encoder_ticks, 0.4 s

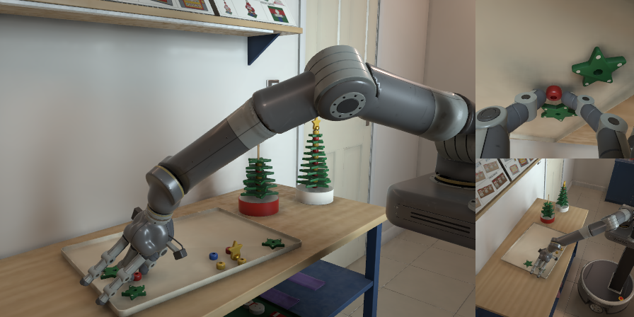R joints -84 69 -47 79 38 33 -85, 546 575 29, 45 13 -88, -30 95 -1, 20, tips 0 -24 176, 30 124 157, 0 19 179, -30 123 158. Torso joints 732. Base. Camera -318 916 482, 78 -59 -20, -60 -80 -1
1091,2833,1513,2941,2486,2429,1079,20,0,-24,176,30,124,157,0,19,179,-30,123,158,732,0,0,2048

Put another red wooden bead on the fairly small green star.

1092,2834,1516,2940,2488,2427,1078,3,0,-13,172,30,116,163,0,4,173,-30,114,166,732,0,0,2048
